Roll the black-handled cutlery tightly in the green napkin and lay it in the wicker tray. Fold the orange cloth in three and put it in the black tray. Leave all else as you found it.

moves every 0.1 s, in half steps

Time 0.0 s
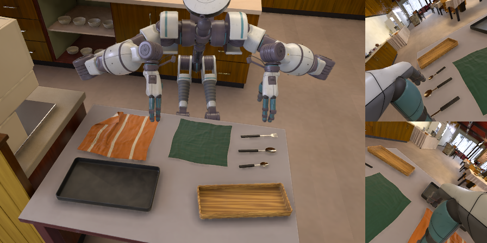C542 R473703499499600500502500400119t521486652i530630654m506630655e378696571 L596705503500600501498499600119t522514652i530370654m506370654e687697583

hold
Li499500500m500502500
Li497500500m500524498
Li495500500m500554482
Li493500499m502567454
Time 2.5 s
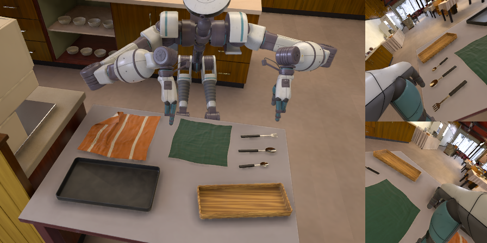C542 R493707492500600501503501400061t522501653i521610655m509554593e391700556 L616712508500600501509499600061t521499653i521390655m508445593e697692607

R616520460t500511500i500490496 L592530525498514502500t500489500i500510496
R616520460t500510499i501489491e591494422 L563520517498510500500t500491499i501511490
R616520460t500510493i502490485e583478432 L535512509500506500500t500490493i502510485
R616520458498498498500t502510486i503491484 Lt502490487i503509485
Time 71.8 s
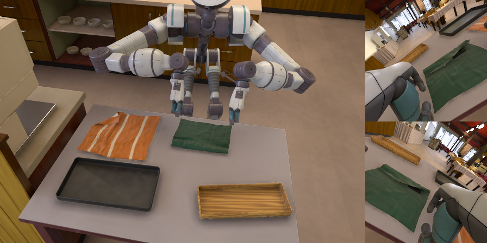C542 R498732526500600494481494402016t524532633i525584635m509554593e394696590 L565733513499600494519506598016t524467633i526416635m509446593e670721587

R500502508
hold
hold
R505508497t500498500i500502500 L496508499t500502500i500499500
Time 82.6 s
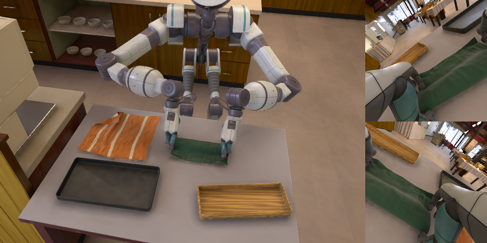C542 R492744486500600500482500402038t522518643i523597644m509555593e404700580 L553744474500600500518500598038t522482643i523403644m509446593e645722569

R500516498t502505492i502496492e498498500 L500514498t502495492i501504492e505500503
R500514498t501505492i501496493 L500512498t502495492i502504493
R500510500t501504494i501495495 L500510500t501495494i501504495
R500508500t501504496i501495497 L500510500i501504497
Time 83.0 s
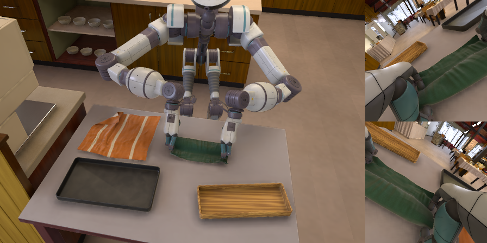C542 R492746485500600500482500402029t524524633i524592635m509555593e404700580 L553747474500600500518500598028t524476634i524408636m509446593e646723569

R500506500i501496499 L500506500t500497499i500504499
Rt500502500i501495500 Li500505500
Rt500502500i501495500 Lt500498500i500505500
Rt500504500i500495500 Lt500497500i500505500
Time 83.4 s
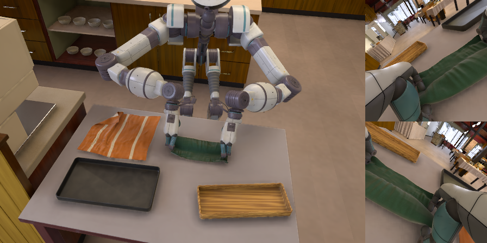C542 R492747485500600500482500402023t524527633i526586635m509555593e404701580 L553747474500600500518500598023t524473633i525413635m509446593e646723569

Rt500505500i500496500 Lt500495500i500505500
Ri500496500 Li500505500
Rt500503500i500496501 Lt500496500i500505500
Rt500503500i500496501 Lt500497500i500505501
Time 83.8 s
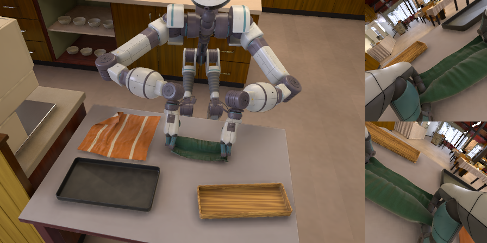C542 R492747485500600500482500402016t524532633i526581635m509555593e404701580 L553747474500600500518500598015t524468633i526419635m509446593e646723569

Rt500503500i501496501 Lt500497500i500504501
Rt500503500i501495500 Lt500497500i500505500
Rt500503500i501495500 Lt500497500i501505500
Rt500503500i500495500 Lt500496500i501505500
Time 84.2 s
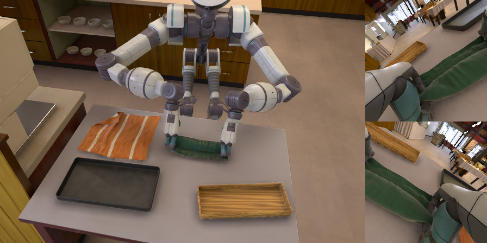C542 R492747485500600500482500402009t524536633i527576635m509555593e404701580 L553747474500600500518500598009t524464634i527425635m509446593e646723569

Rt500503500i500496500 Lt500496500i501505500
Rt500504500i500496501 Li500505500
Rt500504500i501496501 Lt500496499i500505500
Rt500504500i501496501 Lt500496499i500505500
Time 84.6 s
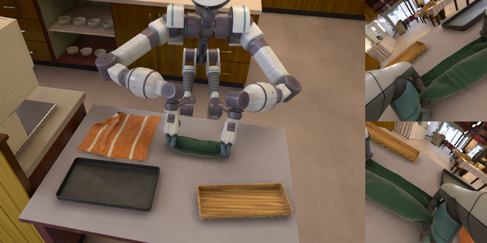C542 R492747485500600500482500402003t524540633i527571635m509555593e404701580 L553747474500600500518500598002t524460633i527431635m509446593e646723569

Rt500504500i501495500 Lt500495500i501504501
Rt500505500i500495500 Lt500496500i501504500
Rt500505500i500495500 Lt500495500i501505499
Rt500505500i500496500 Lt500495500i500505499
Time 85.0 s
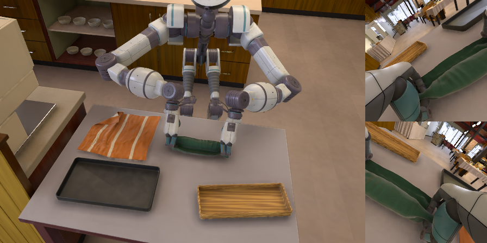C542 R492747485500600500482500402000t524544634i528566636m509555593e404701580 L553747474500600500518500598000t524456634i528434636m509446593e646723569

R500496500t500505499i500501500 L500494500t500495500i499500500
R500484500t500502498i500498499 L500482500t501496498i501504498m500500499
R500470500t500506496i501493496m500500497 L502472500t501491495i502509495m500500496
R500462500t501509495i502489495m500499496 L502464500t502489494i503513493
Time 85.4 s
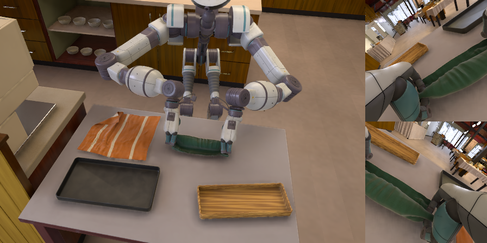C542 R492743485500600500482500402000t524545633i528566635m509555591e404699580 L553743474500600500518500598000t524455634i528434636m509446590e646722569

R500470500t501511495i502489494 L500470500i502512493m500500496
R500486500m500500496 L498484500m500500496
Rm500500496 Lm500500496
Rm500500496 Lm500500496
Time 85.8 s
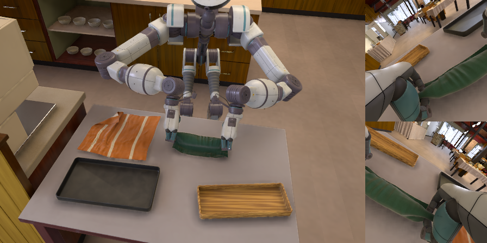C542 R492740485500600500482500402000t524545633i528565635m509554586e404698579 L553740474500600500518500598000t524455634i528435636m509446585e645720568

Rm500500496 Lm500500496
Rm500500496 Lm500500496
Rm500500496 Lm500500496
Rm500500496 Lm500499497
